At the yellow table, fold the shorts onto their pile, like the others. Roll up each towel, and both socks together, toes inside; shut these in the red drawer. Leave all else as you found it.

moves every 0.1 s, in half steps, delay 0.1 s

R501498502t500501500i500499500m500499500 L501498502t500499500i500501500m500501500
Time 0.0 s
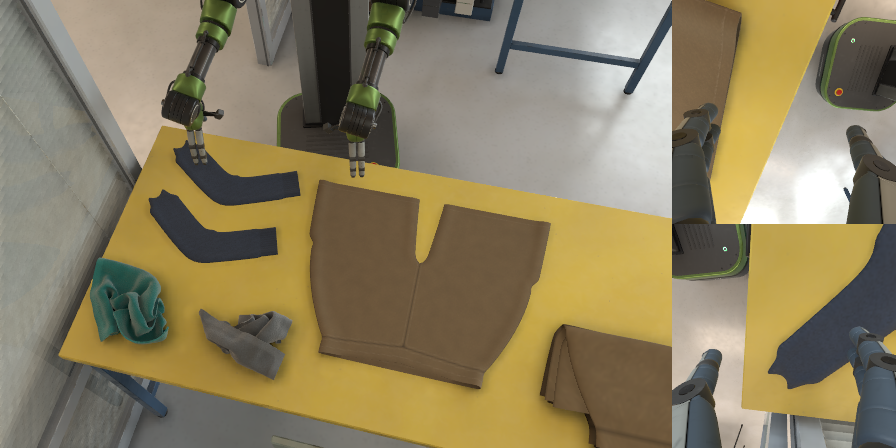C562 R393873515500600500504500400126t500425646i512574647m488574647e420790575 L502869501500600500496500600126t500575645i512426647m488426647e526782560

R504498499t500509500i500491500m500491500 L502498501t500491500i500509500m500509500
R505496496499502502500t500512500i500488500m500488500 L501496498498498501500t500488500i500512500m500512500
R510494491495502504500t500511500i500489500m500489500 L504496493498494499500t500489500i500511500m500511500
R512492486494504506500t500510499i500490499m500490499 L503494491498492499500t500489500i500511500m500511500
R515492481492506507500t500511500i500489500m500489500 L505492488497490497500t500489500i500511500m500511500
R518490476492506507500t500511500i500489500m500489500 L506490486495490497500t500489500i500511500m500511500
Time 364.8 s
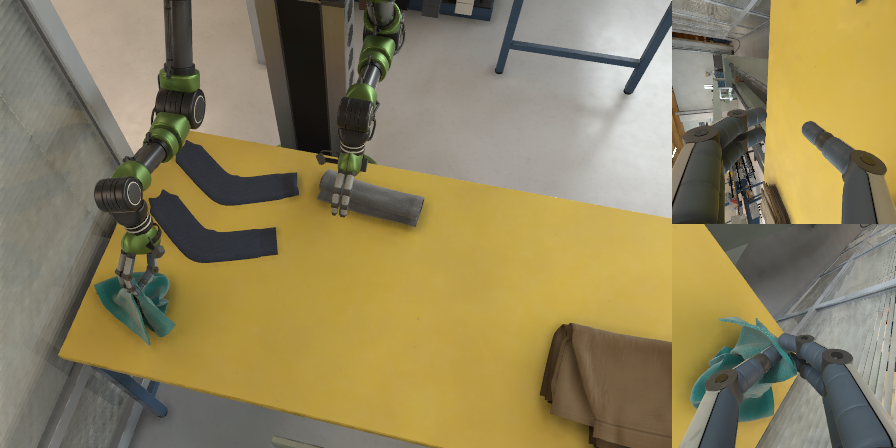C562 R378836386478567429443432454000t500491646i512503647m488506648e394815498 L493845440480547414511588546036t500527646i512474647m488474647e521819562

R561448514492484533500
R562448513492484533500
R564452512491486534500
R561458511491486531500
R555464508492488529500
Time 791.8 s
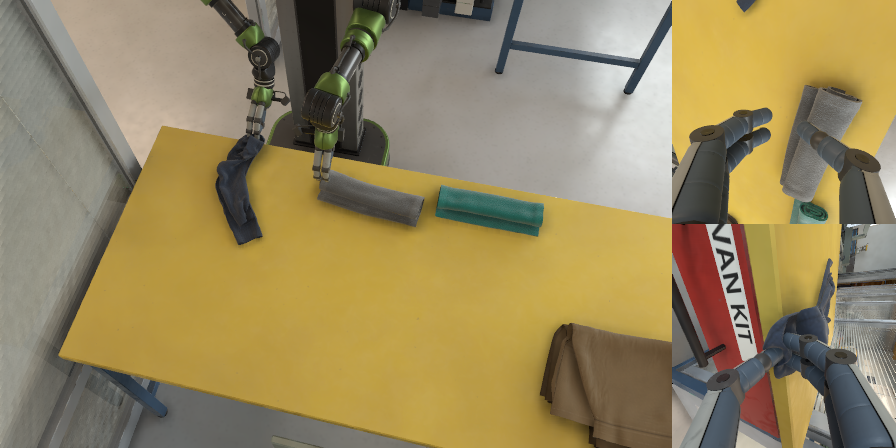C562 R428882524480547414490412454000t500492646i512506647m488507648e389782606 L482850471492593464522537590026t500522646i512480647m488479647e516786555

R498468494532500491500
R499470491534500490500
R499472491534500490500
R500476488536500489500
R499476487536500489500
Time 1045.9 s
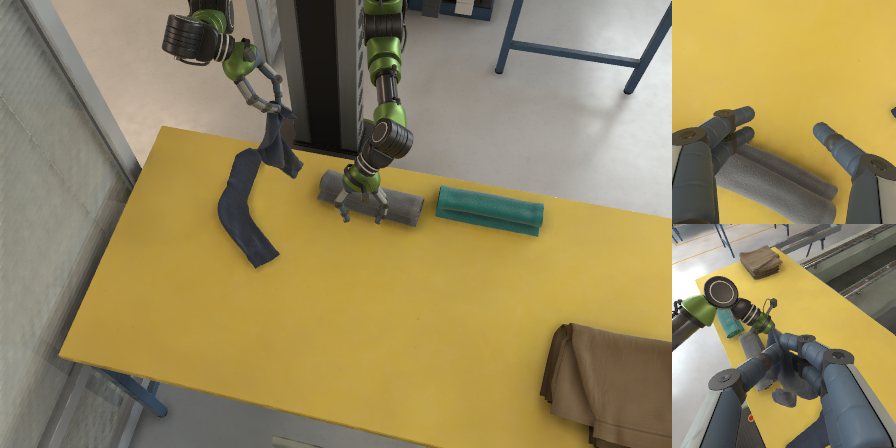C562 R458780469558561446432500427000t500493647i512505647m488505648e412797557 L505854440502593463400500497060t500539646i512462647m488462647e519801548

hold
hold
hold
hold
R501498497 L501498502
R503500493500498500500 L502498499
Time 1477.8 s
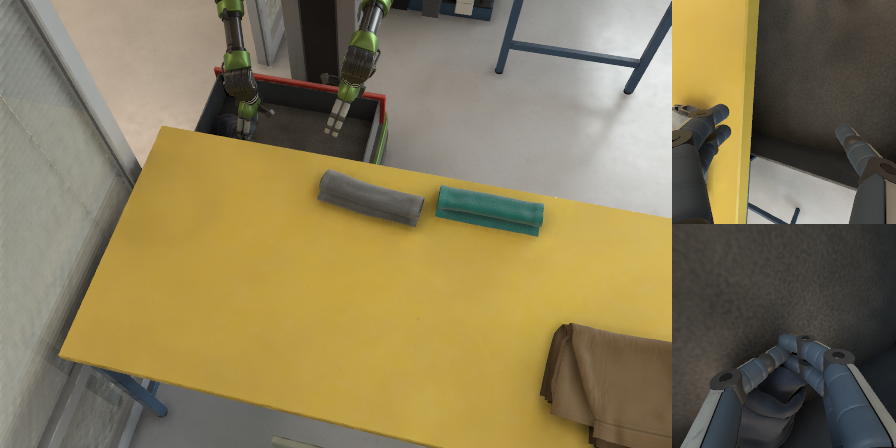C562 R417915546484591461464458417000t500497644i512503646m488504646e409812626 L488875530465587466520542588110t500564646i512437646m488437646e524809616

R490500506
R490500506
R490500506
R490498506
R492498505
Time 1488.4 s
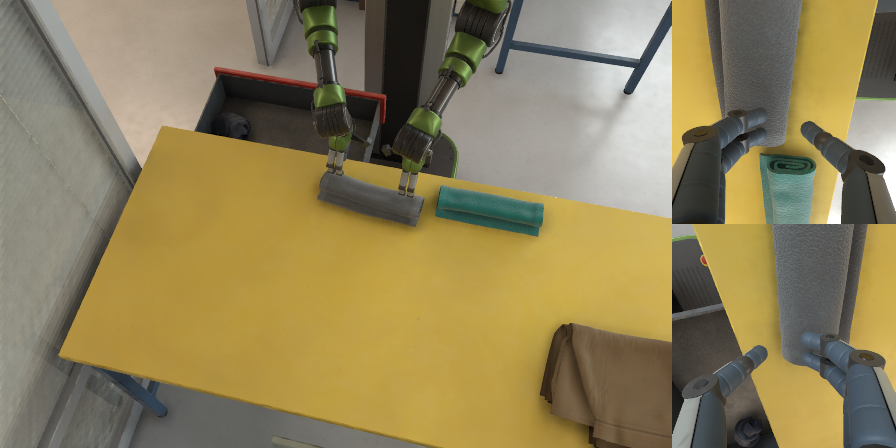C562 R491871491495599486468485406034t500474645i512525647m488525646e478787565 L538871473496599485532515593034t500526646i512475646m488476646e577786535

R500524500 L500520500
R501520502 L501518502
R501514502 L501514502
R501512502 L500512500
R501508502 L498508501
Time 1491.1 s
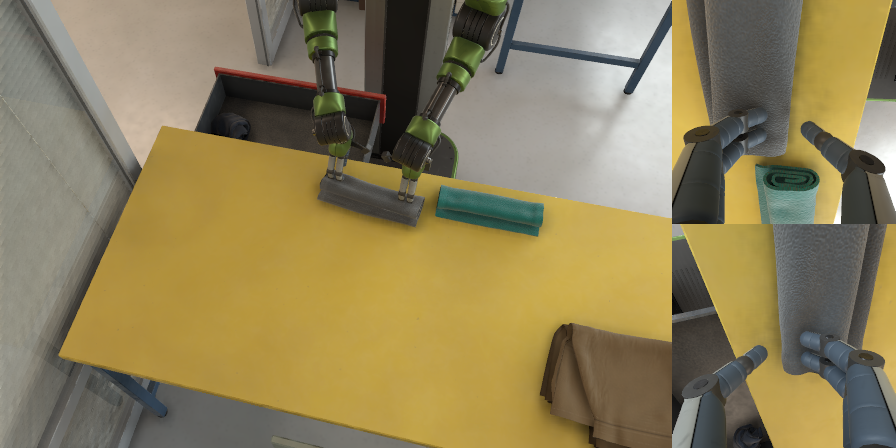C562 R491877490496599486468486406033t500474645i512525647m488525646e479787561 L538877473495599487532514594034t500526646i512475647m488475646e576786532

Rm500501501
Ri500501500
Lm500500501
Li500501499
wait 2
R500502504 L499502503
L500502504
R502504506 L501504509i500499500
R503504508i500499500 L503504512
R503502512m500499499 L505502518
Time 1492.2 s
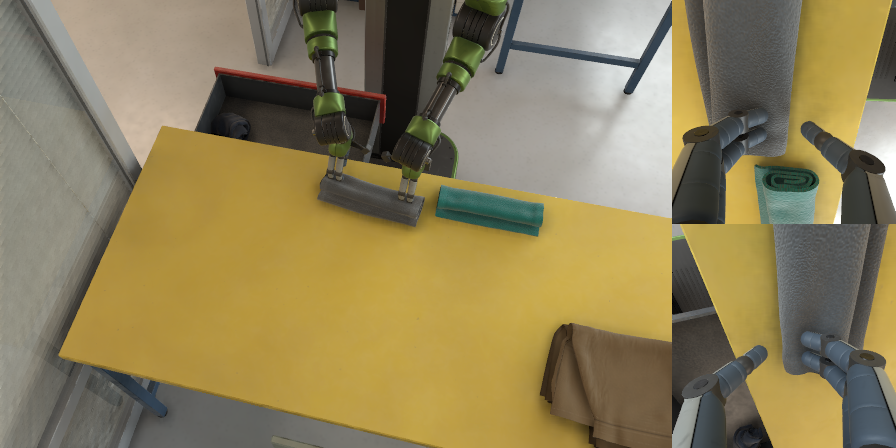C562 R491877490496599486468486406034t500474645i512526647m488526647e479787561 L538877473495599487532514594034t500526646i512475646m488475647e576786532

R502502515501498502500 L506500525500498500500
R503500519501496502500 L508500531500496500500m500501499
R504500521501494502500 L509500537500494500500
R504500526500494500500 L508500540500494500500
R504500526500492500500 L508500542500492500500
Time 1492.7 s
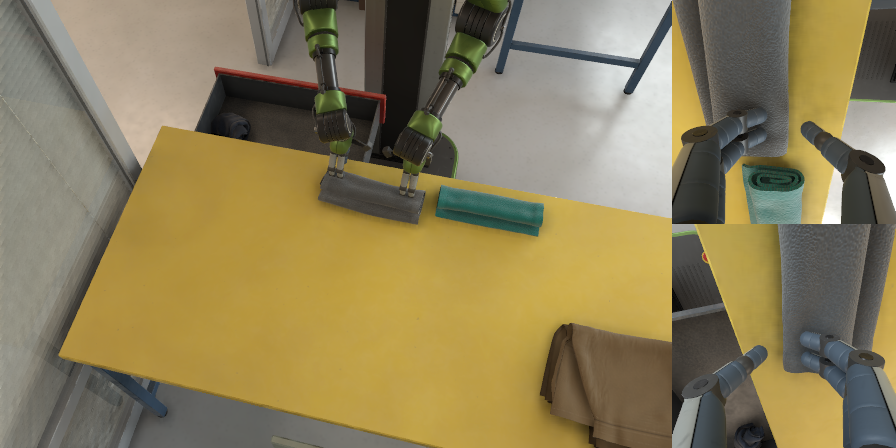C562 R492878493496599487470486406033t500474645i512525647m488525646e478787564 L539877478496599486530514594034t500526646i512474646m488475646e578786537

R504500526500492500500 L508500542498492501500i500501501
R506498525498492501500 L508500542498492501500
R506500525498492501500m500500501 L507500538498492501500
R505500523498494501500 L507500533i500501500
R506500520497496502500 L507502526497494499500
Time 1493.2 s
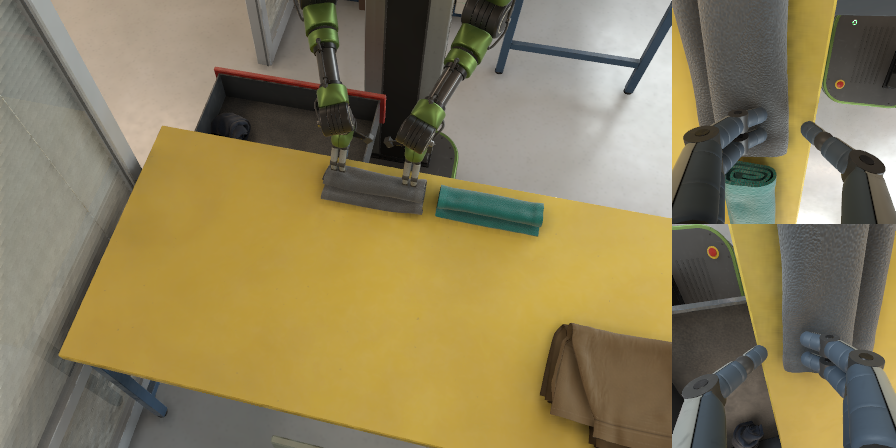C562 R492878498496599486475485404033t500474645i512525647m488525646e478787569 L540877486496599485525515596034t500526646i512475647m488475646e583787544

R505500518494496502500 L505502523494496502500
R503502517488498503500m500500499 L505504518488498503500m500500501
R502504515482498505500 L503504517480500506500
R502508515474500507500 L504506514474500507500i500501499
R504508514469500508500 L504508514469500508500
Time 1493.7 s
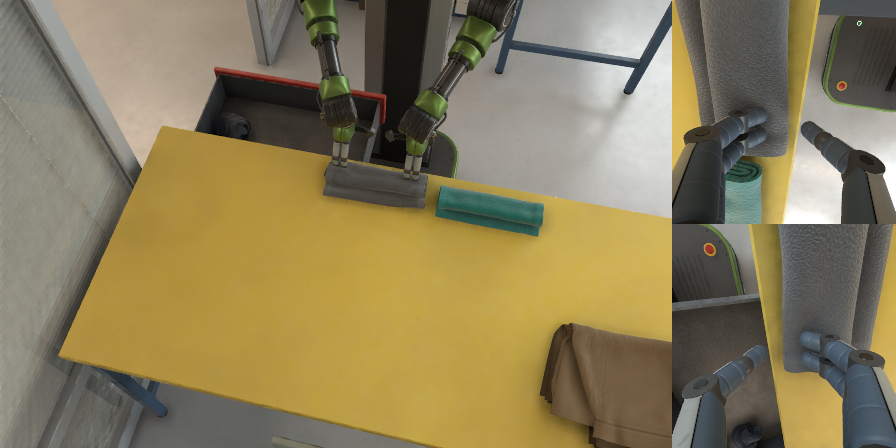C562 R493878502494597478478477405034t500474645i512525647m488525646e476787577 L541878491495597477522523595034t500526646i512475647m488475647e588787552

R504508514468500509500 L504508514468500509500
R504506514468500509500 L504508514468500509500
R504506514468500506500 L504508514468500509500
R503508517468500506500 L502508515470502509500m500501499
R503508517467500507500 L503508517470502509500
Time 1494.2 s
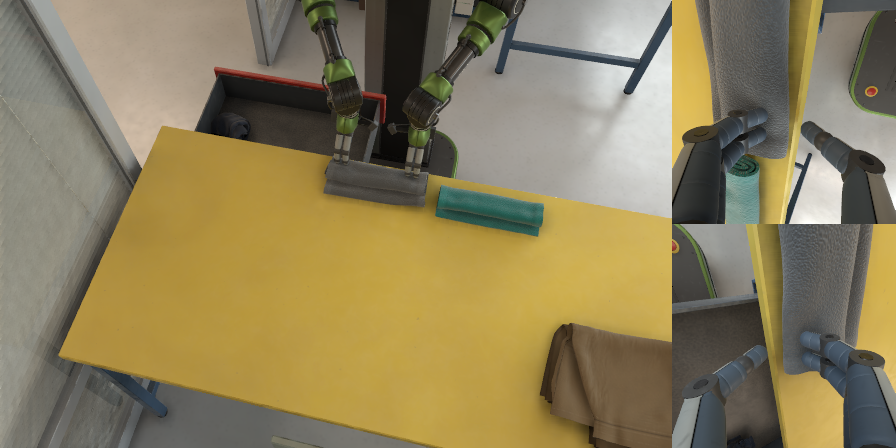C562 R494880504489590459479457412034t500474645i512525647m488525646e473786587 L542880492491590458521543588034t500526646i512475646m488474647e595786559

R503508517468500509500 L503508517468500509500
R504508514468500509500 L505508516468500509500
R504508514468500509500 L504508514468500509500
R503508512467498507500 L503508512468500509500
R503508512468498509500 L503510512468500509500
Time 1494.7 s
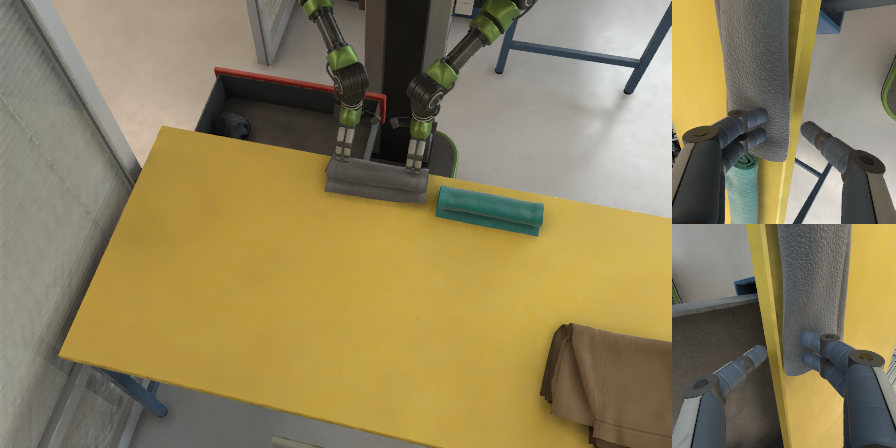C562 R494881507484576437483435426034t500474645i512525647m488525646e465784595 L542881495485576436518565574034t500526646i512475646m488475646e606783564

R503508512469500508500 L503508512468500509500
R503508512469500508500 L503508512469500508500
R504508510471500506500 L504508510470502509500
R504506510471498506500 L501506509472502508500
R503504508477498505500 L500506507478502507500
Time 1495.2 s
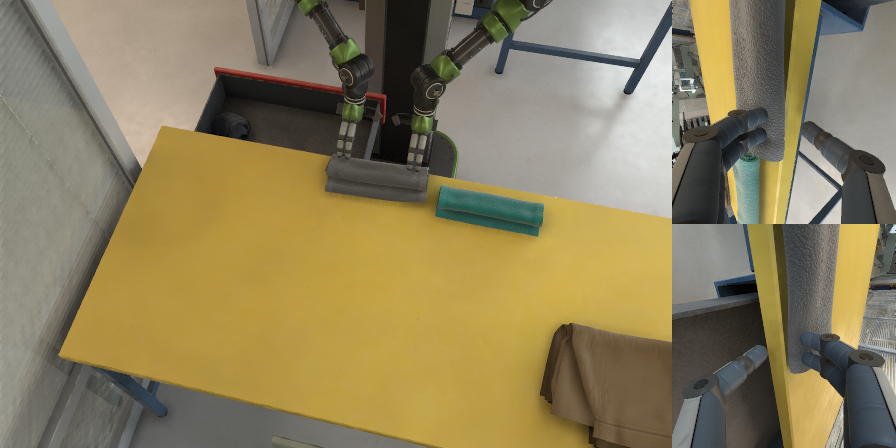C562 R495882508481561423487420441034t500474645i512525647m488525646e460783594 L543882497482560422514580559034t500526646i512475646m488475646e611783561

R502504506483500503500 L500504507484500505500i500500501
R500502504489500502500 L500502504490500504500
hold
hold
R500500500 Li500500499
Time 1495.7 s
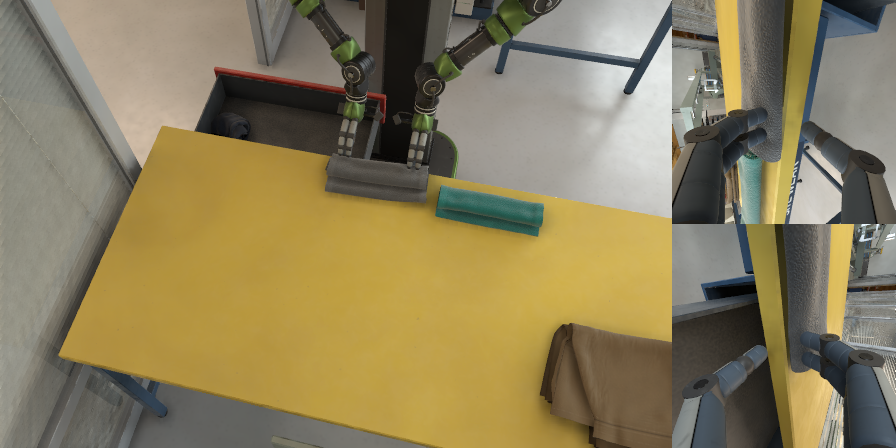C562 R495883509480550416489414451034t500474645i512525647m488525646e457783592 L543883498480550416511587549034t500526646i512475647m488475646e613783557

hold
L500500500
hold
hold
R499500498 L501500497
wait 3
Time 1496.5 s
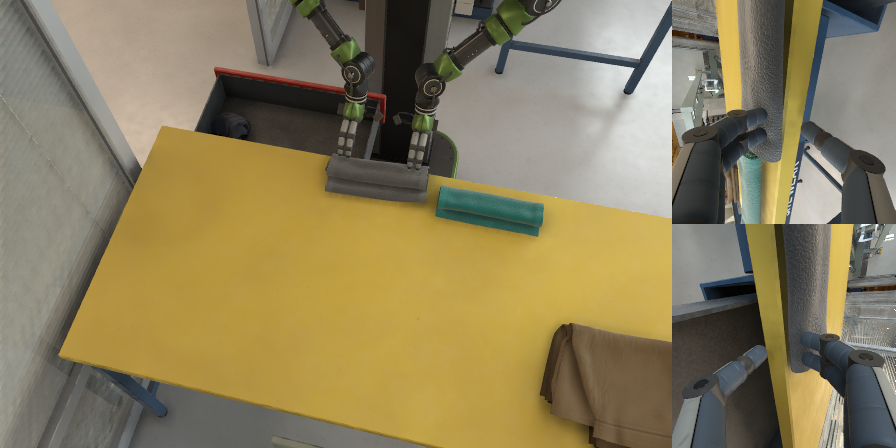C562 R495883509480550416489414451034t500474645i512525647m488525646e457783592 L543883497480550416512587549034t500526646i512475646m488475646e613783557

R501496502504500500500t500495500i500505500m500504500 L501496502503500498500t500504500i500496500m500496500
R501492502508500497500t500490500i500510500m500509500 L500492504508500497500t500509500i500491500m500490500
R499488503512500497500 L500488504512498497500t500509500m500491500
R499484503516500495500 L500484504517498497500
R499484503518500495500 L501484502518500495500
R501484502520500494500 L501484502518500495500
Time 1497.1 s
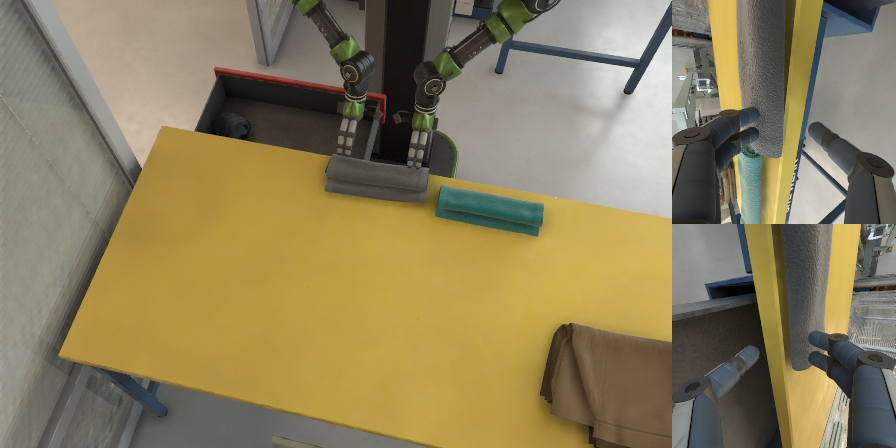C562 R495882509481556419488417446051t500465645i512534647m488533646e457783594 L543882498481555419513583554051t500535646i512467646m488466646e613782559

R502486499518500495500 L500486500518500495500
R501488497518500495500 L498486501518500495500
R500490496518500495500 L499488498520500494500
R497490492520500494500 L498490497520500494500
R498490489520500494500 L497490492520500494500
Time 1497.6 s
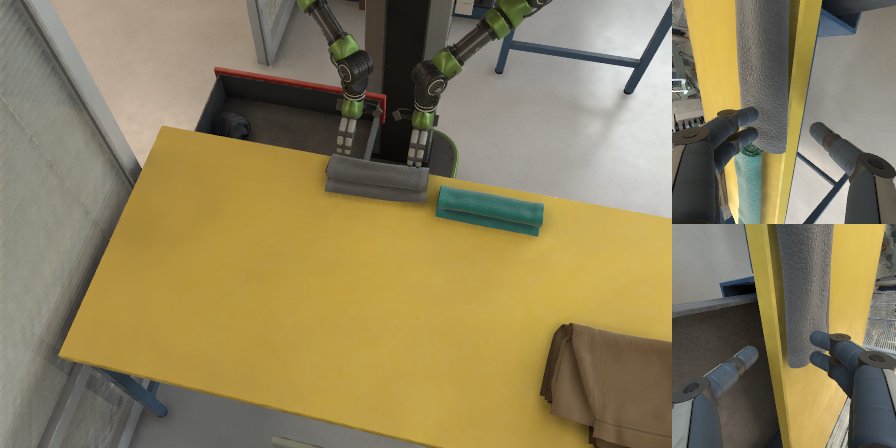C562 R495879509483567428485426435053t500464645i512534647m488534646e460782597 L543879498483567427515574565053t500536646i512466646m488466646e612782563

R497490488520500494500 L497492492520500494500
R497492488520500494500 L497492492518500495500
R496492486518500495500 L497494492518500495500
R498494485518500495500 L497494492518500495500
R498496485518500495500 L497496492520500494500
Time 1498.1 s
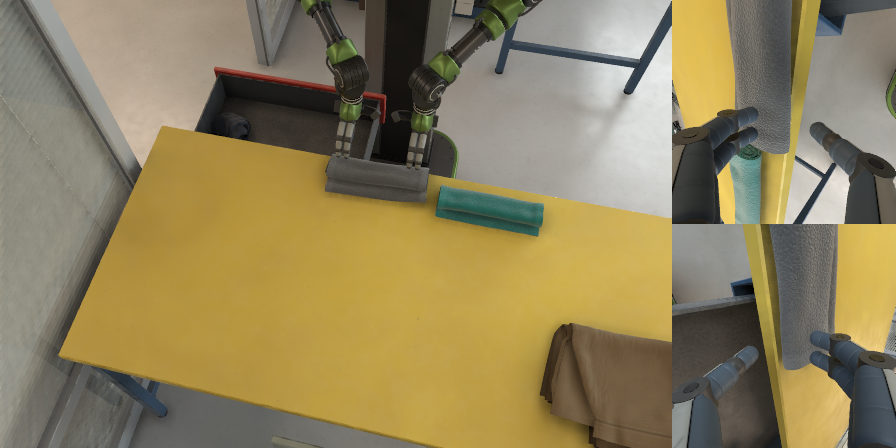C562 R494878507485577438482437425053t500464645i512534647m488534646e465783597 L543878497486577438518564575053t500536646i512466646m488466646e608783565

R497502488520500494500 L499502491520500494500
R496508490520500494500 L496508490520498494500
R497516492517500497500 L497516492517500497500
R498520494514500496500 L498518494514500496500
L501514497
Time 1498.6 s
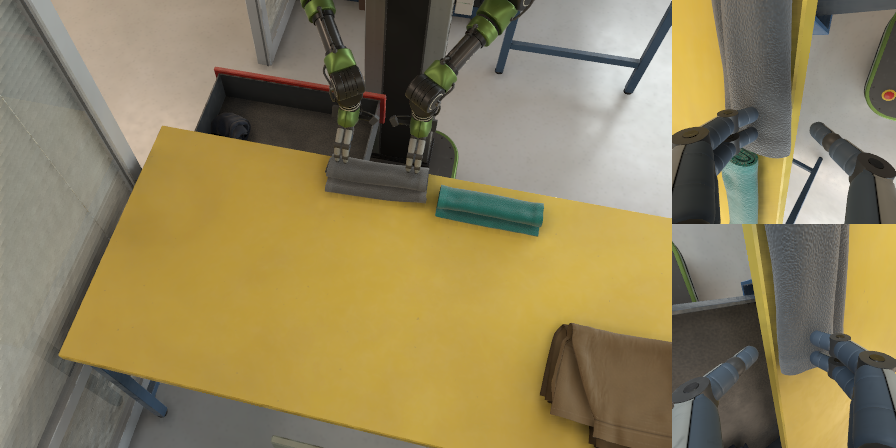C562 R494879504489586450480449416053t500464645i512534647m488534646e471785590 L542879495488586450520551584053t500536646i512466646m488466646e600785563

R500508500
hold
hold
hold
Rm500500501
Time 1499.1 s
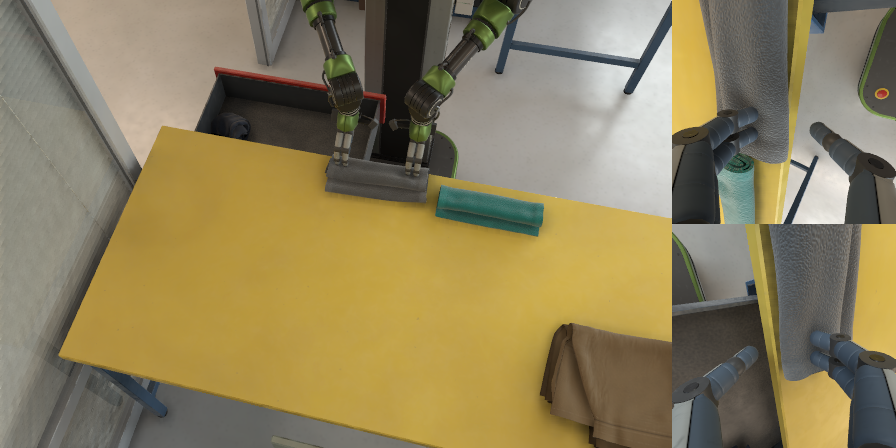C562 R494881504489587453480451415053t500464645i512535647m488534646e472786589 L542881495489587452520549585053t500536646i512466646m488465646e599785562

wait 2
R500502500501500502500 L500504500501500502500m500500501
R500504500 L500508500i500500501
R500506500 L500510500
R501508502 L500508500
L500506500m500501500
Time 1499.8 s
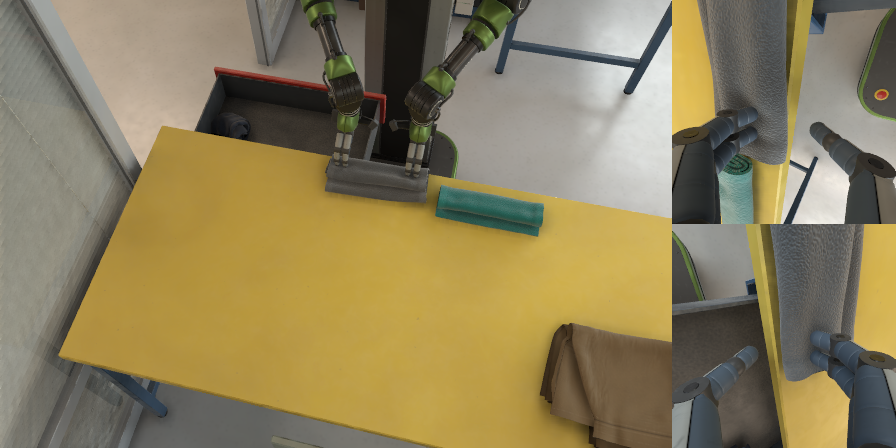C562 R494881504489588453480452415053t500464645i512535647m488535647e472786589 L542881495489587453520549585054t500536646i512465647m488465647e598785562

hold
Rm500500499 Li500501500
Ri500499500
Rm500499499
hold
Li500501499m500502499
hold
Ri500498500m500498500
hold
Rm500498501
hold
Li500502500
R500502500498500501500t500505500i500495500m500494500 L501502502500498500500t500495500i500508501m500508501
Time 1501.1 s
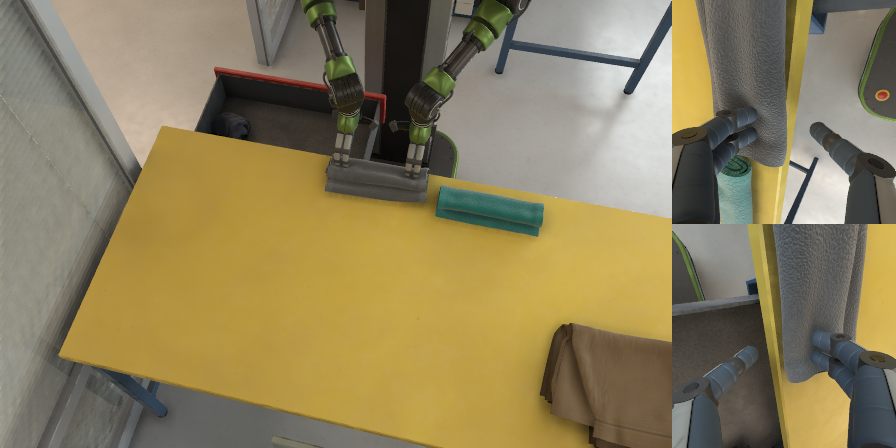C562 R494882504489587453480451415053t500464645i512535647m488535647e472786588 L542882495489587452520549585054t500536646i512465646m488465646e598785561

R499504503494500502500 L502504503496498500500i500510501m500510501
R500506504488500503500t500505500i500495500 L503506505489500502500t500495500i500505500m500505500
R501508509483500503500t500505500i500495500m500494500 L504508507485500502500t500495500i500506500m500506500
R501510509482500505500t500505500i500495500 L505508508482500505500t500497499i500504499m500504499
R501508509480500506500i500495500m500494500 L505508508480500506500t500490497i500511498m500511498
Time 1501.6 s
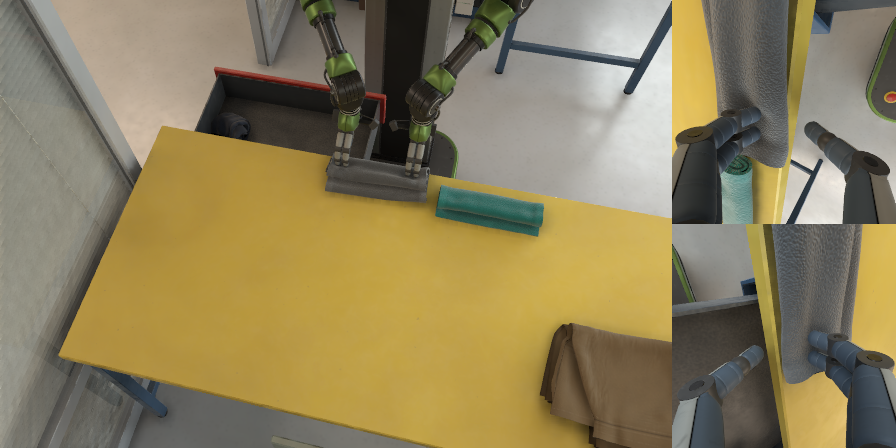C562 R494882504487584447481445419044t500471645i512532647m488532647e471785590 L542882495488584447519555581044t500529646i512468647m488468647e600785562

R501508509480500506500i500494500m500494499 L504508510479500504500t500497500i500506499m500506499
R501506509477500505500m500494499 L504506507479500504500t500499500i500503499m500503499
R501506509477500505500i500498499m500498499 L503506505479500504500t500491498i500510498m500510498
R501506509479500504500t500504499i500497499m500496499 L503506505480500506500t500501501i500504500m500504500
R501506509480500506500t500501500i500495499 L502506506480500506500t500495499i500506499m500506499
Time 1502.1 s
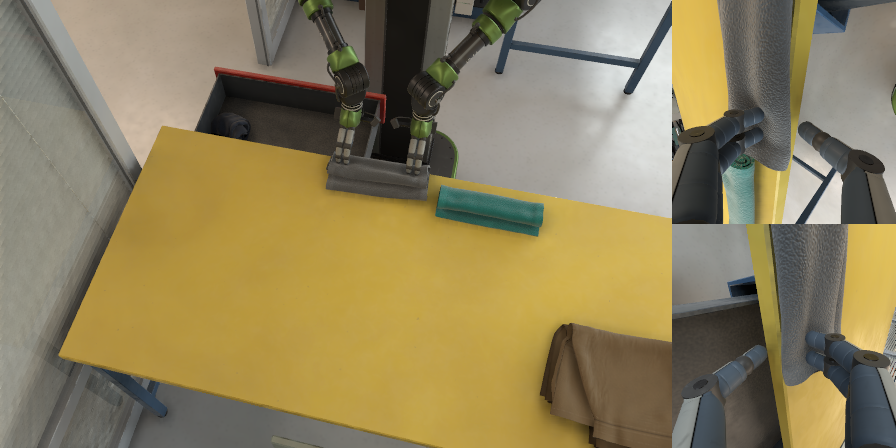C562 R494883506484573434483432429039t500474645i512530647m488530647e466784594 L543883495485574434517568572031t500521644i512473646m488473646e605784563

R503506508480500506500t500502500i500497500m500497500 L503508508480500506500t500506501i500502500m500502500
R502506511478500507500t500504499i500494499m500495499 L503508508480500506500t500504501
R502506511477500505500t500508497i500492498m500492498 L504508507479500504500i500503500m500503500
R502506511477500505500t500500501i500499500m500499500 L504508507479500504500m500504500
R502508511479498504500t500495501i500497500m500497500 L503508508479500504500i500504500
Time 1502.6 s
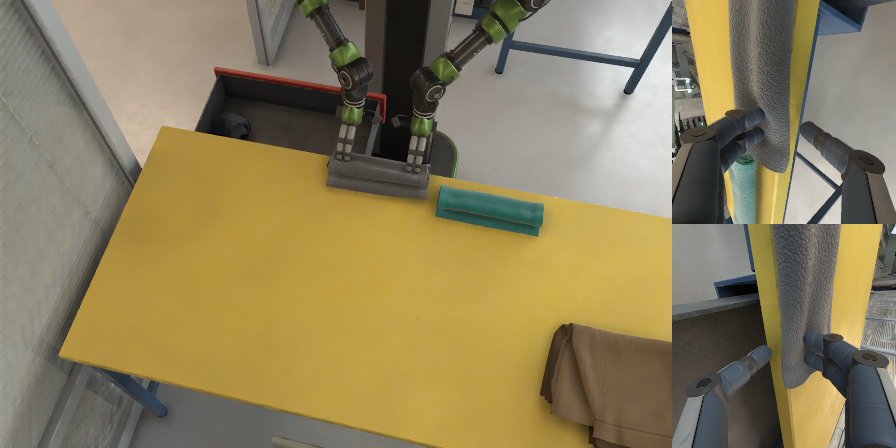C562 R494884507481562423486421440029t500480643i512527646m488527646e462784594 L543884496483562423514578560036t500525645i512473647m488472647e609783562

R502508511480498506500 L504508510480500506500i500505500m500505500
R503506508482500505500i500495500m500495500 L503506508483500506500m500505499
R503504508488500503500 L503506505489500505500i500505499m500506499
R502502503493500500500i500494500m500494500 L503504505494500502500i500505499
Ri500494499 Lm500506499
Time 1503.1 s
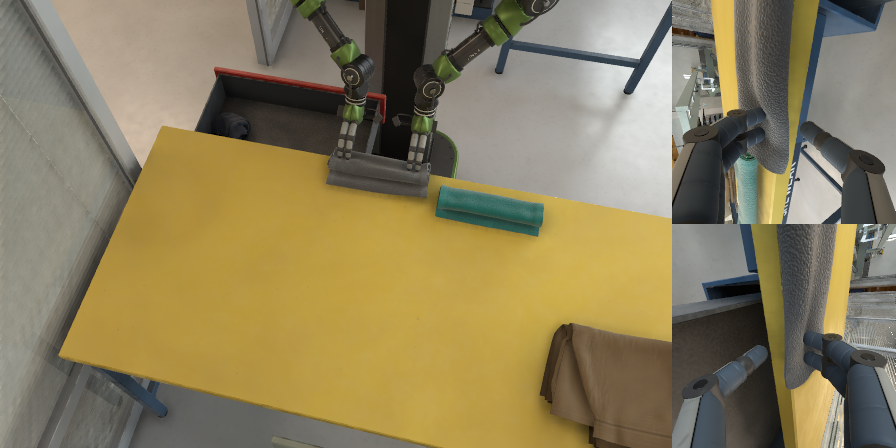C562 R495885508480551416489414451036t500474645i512527647m488527647e458784591 L543885497481551416511586550035t500526646i512473647m488473647e611783558

Rm500494499 Li500506498m500506498
Lm500506498
Ri500494498
Rm500494498
Lm500505499
Rm500494498
hold
Rt500503500i500497499m500497499 Lt500496500i500502500m500502500
Rt500504501i500499500m500499500 L502502499t500495500i500501500m500501500
R500498500i500499500m500499500 L502500499500500500500t500495500i500501500m500501500
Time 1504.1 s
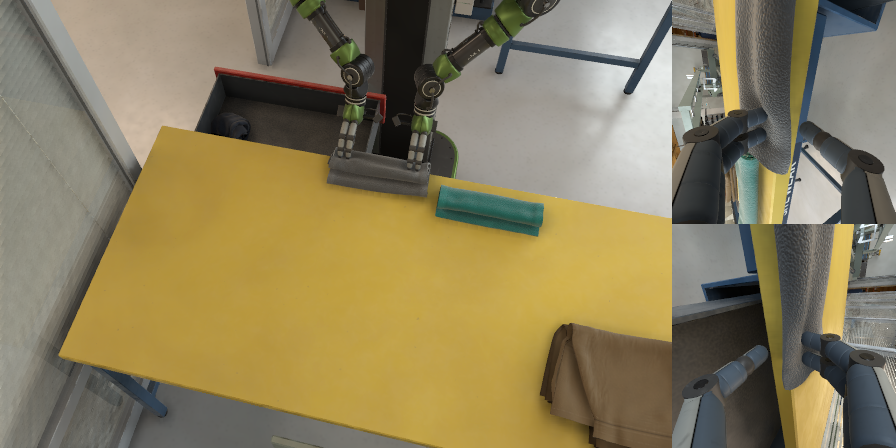C562 R495885508481550416489413451033t500476645i512526647m488526647e458783591 L543884497481551416511586549032t500524646i512475647m488475647e611783557

R500496500t500504500i500499500m500499500 L502498499t500495500i500501500m500501500
R499494498t500506500i500499500m500499500 L502496499t500495500i500501500m500501500
R499494498t500506500 L501496497t500495500
R501494497t500505500 L501494497t500495500
R501494497t500506500 L501494497t500495500
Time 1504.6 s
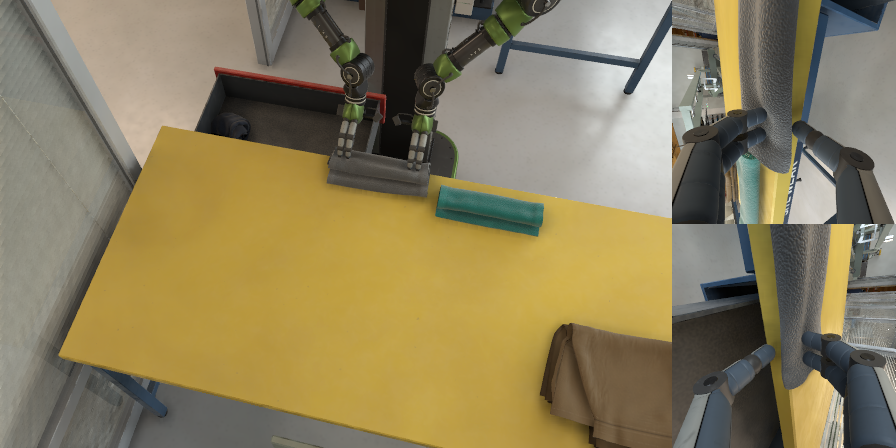C562 R495884508481550416489413451025t500484646i512526647m488526647e458783592 L543884497481550416511586549024t500516646i512474647m488474647e612783557

R501494497t500506500 L499494498t500495500
R499494498t500505500 L499494498t500495500
R499494498t500506500 L499494498t500495500
R499494498t500506500 L501494497500502500500t500495500
R499492498t500506500 L501494497t500494500
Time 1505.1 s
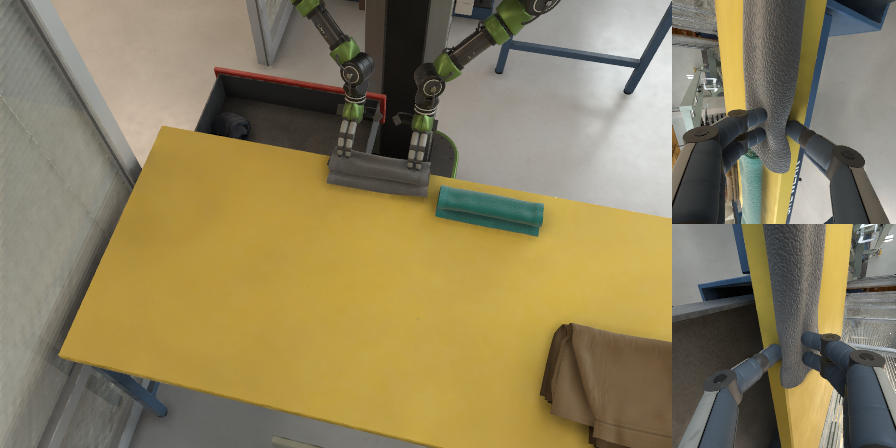C562 R495882508480550416489414451016t500492646i512526647m488526647e457783592 L543882497481551416511586549017t500509646i512475647m488474647e613783558

Rt500506500 L499494498t500494500
R500494500t500503498i500497499m500497499 L499494498498500501500t500494500
Rt500506497i500494499m500494499 Lt500494497i500506499m500506499
Ri500494499m500494499 Lt500493496i500507498
Rt500505498i500494499m500494499 Li500507499m500507499
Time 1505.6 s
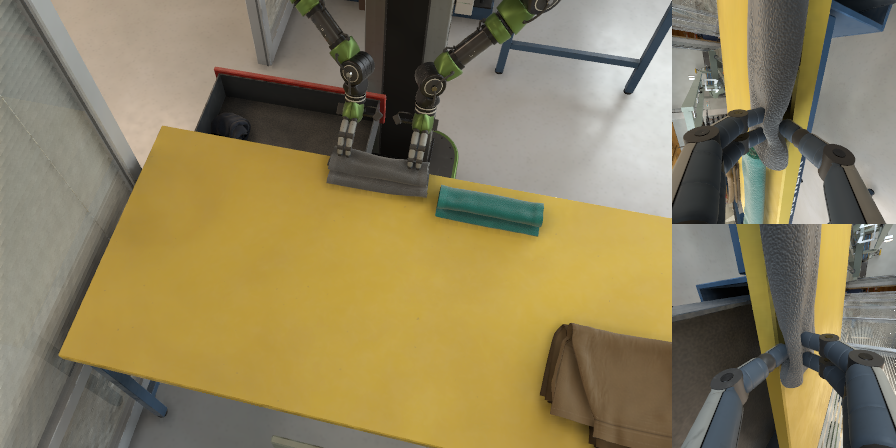C562 R495881508481550416489414451009t500497645i512523646m488524646e457783593 L543881496480550416511587549009t500503645i512476647m488476647e613782558

Rt500506497 Lt500495498i500506499
Rt500507497i500494499m500494499 Lt500494497i500507498m500506498
Rt500508496i500494498 Lt500493497i500507498m500506498
Rt500508496i500493498m500493498 Lt500492496i500508498m500507498
R500498500t500509496i500492498 Lm500507498
Rt500510495i500492498m500492498 Lt500491496i500509498m500508498
Rt500511495i500491498m500492498 Lt500490495
Rt500511494m500491497 Li500510497m500509497
Rt500512493i500490497m500490497 Lt500489494i500511497m500510497
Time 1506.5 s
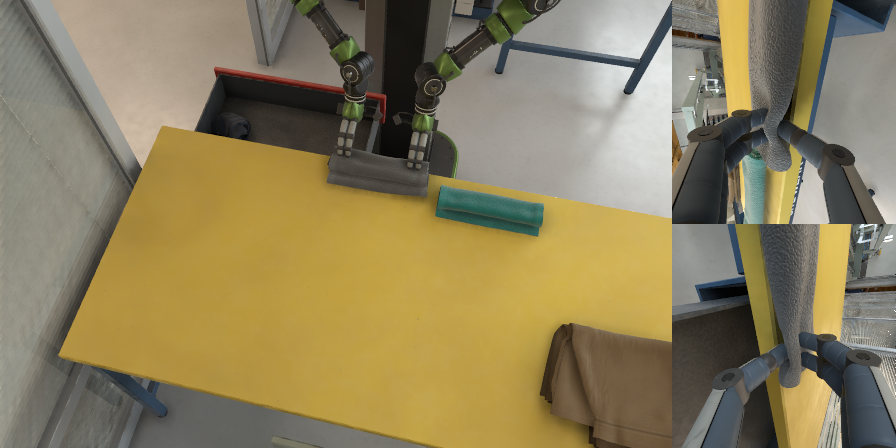C562 R494881507481550416489414451006t500498644i512522646m488522646e457783593 L543881496480550416511587549005t500501644i512478646m488479646e613782558

Rt500513493i500489497m500489497 Lt500488494m500511497
R500496500503500501500 L501496502502500499500t500487493i500512496
R500492500t500514493i500488497m500489497 L500490500503500498500t500487492i500513496m500512496
R500484500506500498500 L500484500506500498500
R500478500508500497500t500514492 L500478500510500496500
R500470500512500497500i500488496m500488496 L501470502512500497500
R500466500514500496500m500488497 L498464501515500498500
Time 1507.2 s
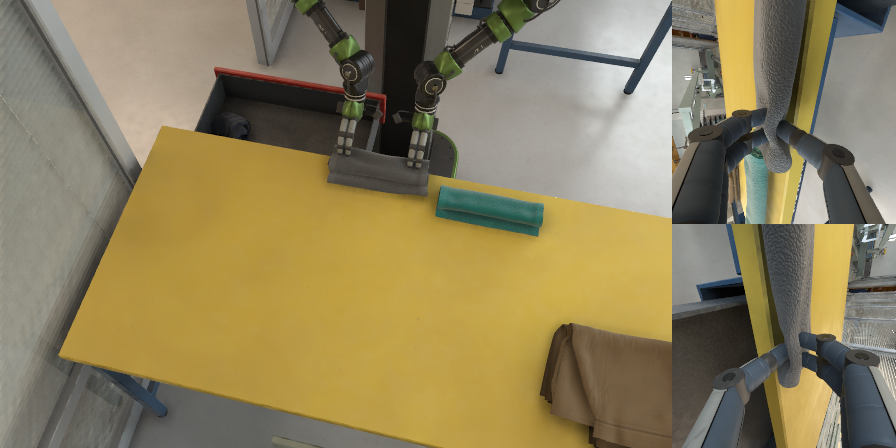C562 R494879507481553417488415449006t500498645i512521646m488521646e457782595 L543879496481553417512585551004t500500643i512479646m488479646e614782560

R501462502517500497500 L498460501517500497500t500488494
R500460500517500497500 L500460500517500497500
R502460499517502497500 L500462500516500495500
R499460498517502497500 L500462500517500494500
R500462500518502495500 L499462498518498495500
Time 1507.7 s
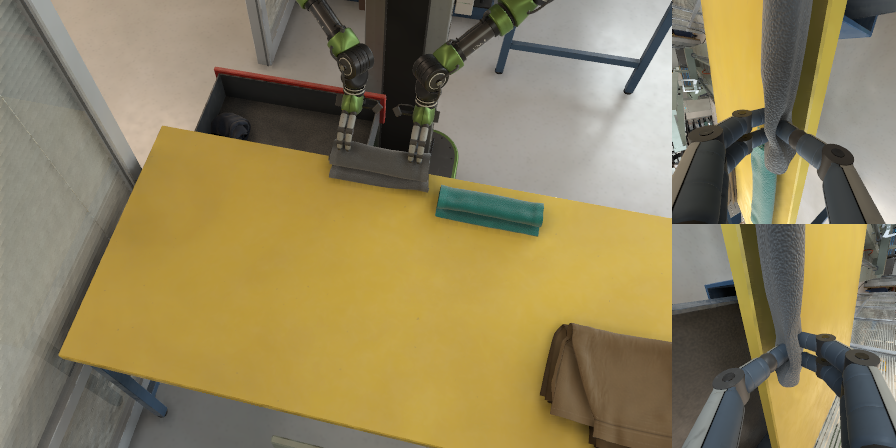C562 R495871508482563425486423438005t500498645i512521646m488521646e457781600 L543871497482563425515577562003t500499644i512479646m488479646e615780565

R500462500518500495500 L500460500518498495500
R501462502520500494500 L500462500518500495500
R501462502520500494500 L501462502518500495500
R501462502518500495500 L501462502518500495500
R501462502518500495500 L501462502518500495500
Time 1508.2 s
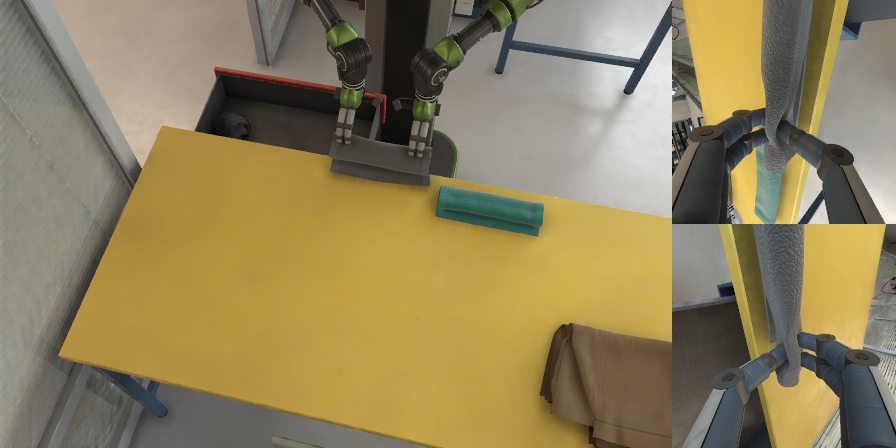C562 R495863508484574434483433428005t500498645i512520646m488521646e461781602 L543863497485574434517568572003t500499644i512479646m488480646e613780569

R501462502517500497500 L499462503518500495500
R499462503517500497500 L499460503517500497500
R499460503514500496500 L500460500514500496500
R501462502512500497500 L501462502512500497500t500488493
R501466502511500498500 L501466502510500496500
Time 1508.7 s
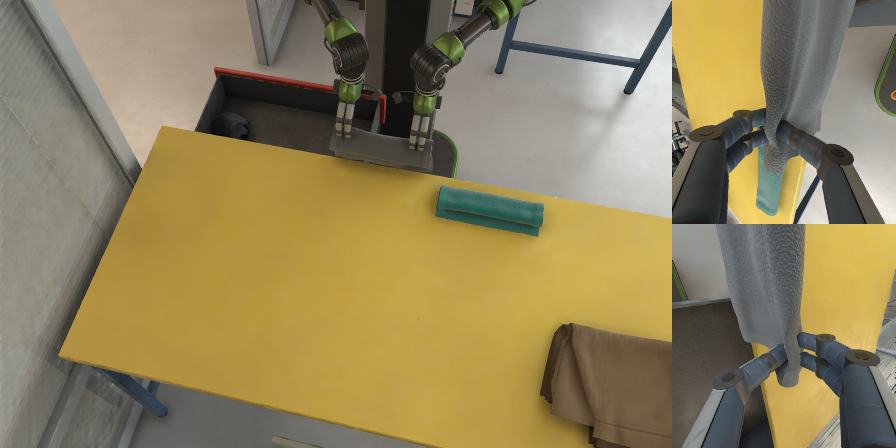C562 R495856509487581443482442421005t500498645i512520646m488521646e463781602 L543856497487582444519558579003t500499644i512480646m488480646e610781570

R500470500509500499500 L501470502508500497500
R500476500506500498500 L500476500506500498500
R500482500506500498500 L501484502506500498500
L500490500
hold
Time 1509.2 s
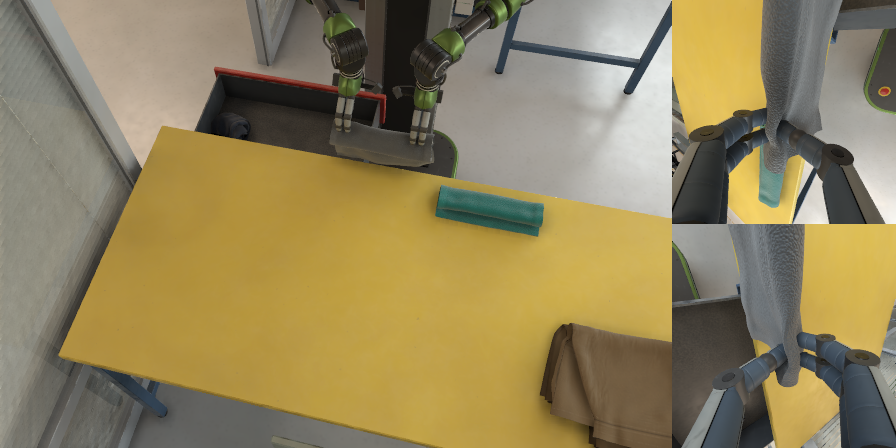C562 R495850509488585448481447418005t500498645i512520646m488520646e465782601 L543850498488585448519553582002t500499644i512480646m488480646e609781570

L500498500
hold
hold
hold
hold
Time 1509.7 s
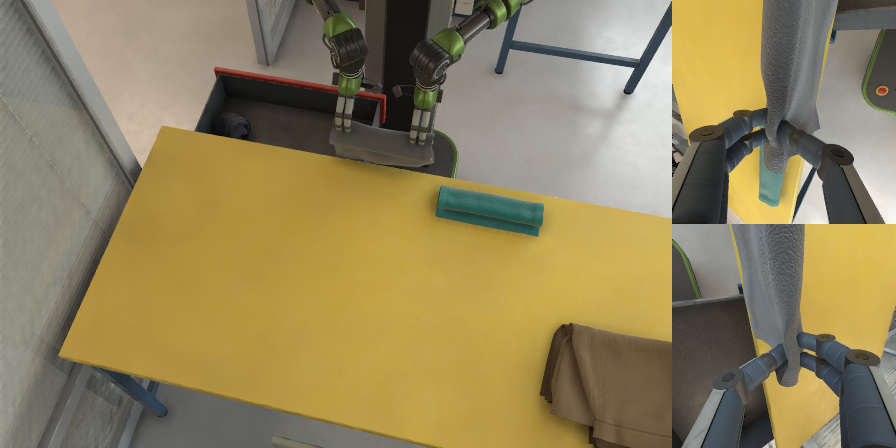C562 R495850509488585449481447417005t500498645i512520646m488520646e465782601 L543850498488585449520553583002t500499644i512480646m488480646e609782570

hold
hold
hold
hold
hold
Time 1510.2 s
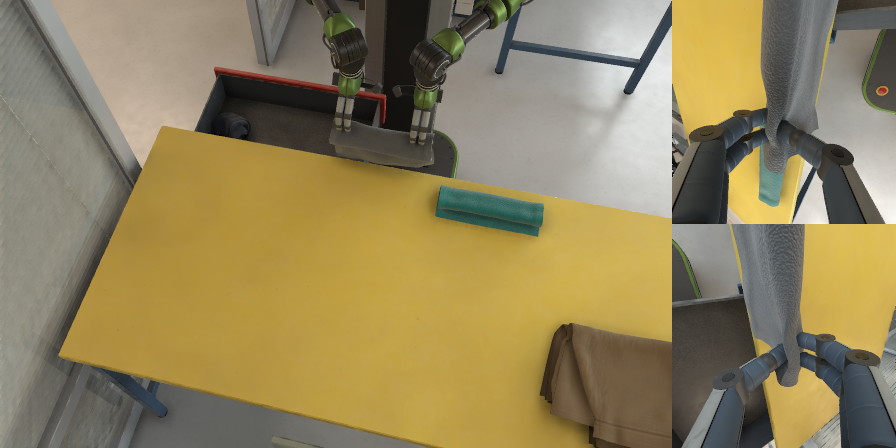C562 R495850509488585449481447417005t500498645i512520646m488520646e465782601 L543850498488585449520553583002t500499644i512480646m488480646e609782570

hold
hold
hold
hold
hold
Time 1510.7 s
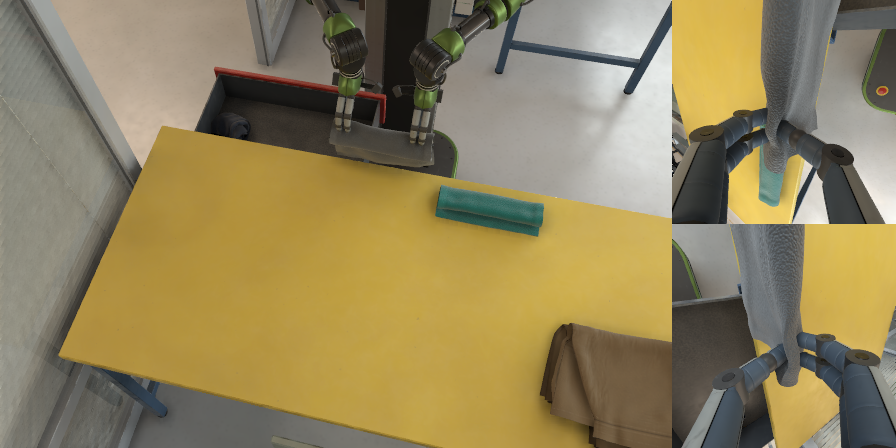C562 R495850509488585449481447417005t500498645i512520646m488520646e465782601 L543850498488585449520553583002t500499644i512480646m488480646e609782570

hold
hold
hold
hold
hold
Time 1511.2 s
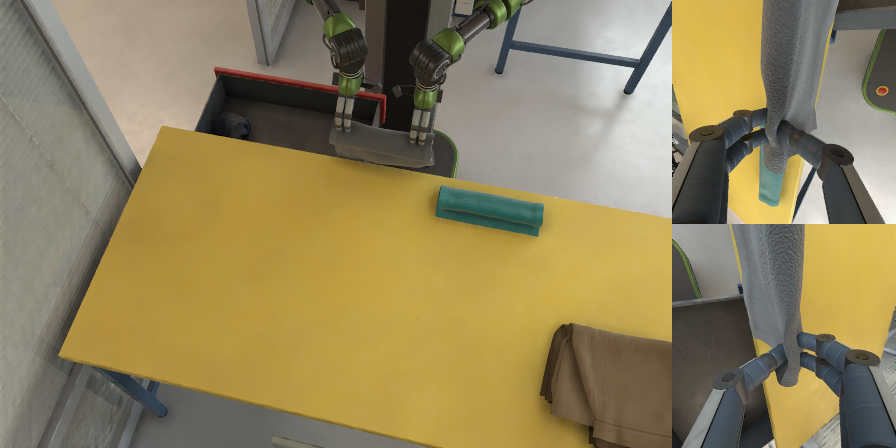C562 R495850509488585449481447417005t500498645i512520646m488520646e465782601 L543850498488585449520553583002t500499644i512480646m488480646e609782570

B500498500
B497490500
B493477500
B490464500
B487454499
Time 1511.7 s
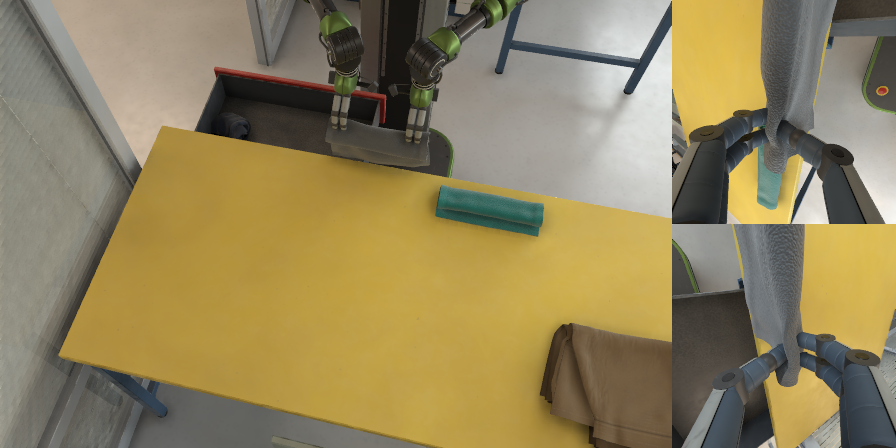C562 R491850511487585449481447417005t500498645i512520646m488520646e461782604 L539850500487585449519552583002t500499644i512480646m488480646e605782572

B484447499
B483442499
B483440500
B483441499
B484445499
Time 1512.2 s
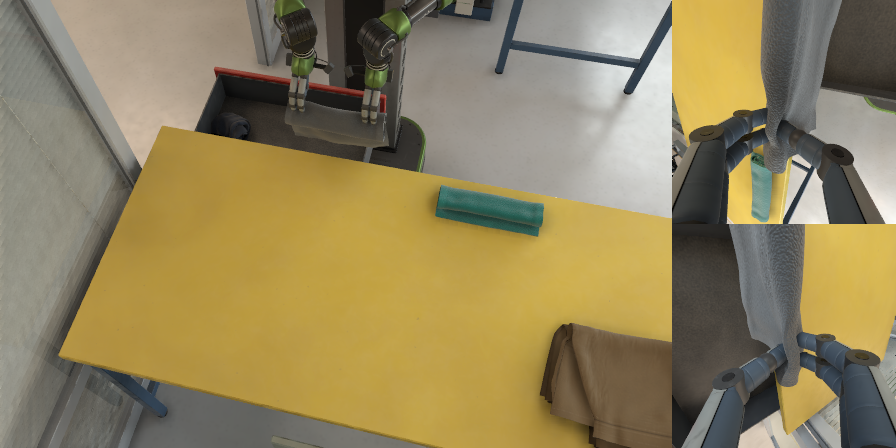C562 R461850528488585449481447417005t500498645i512520646m488520646e435782618 L509850516488585449520553583002t500499644i512480646m488480646e578782586

B486452499
B489461500
B492472500
B496484500
hold
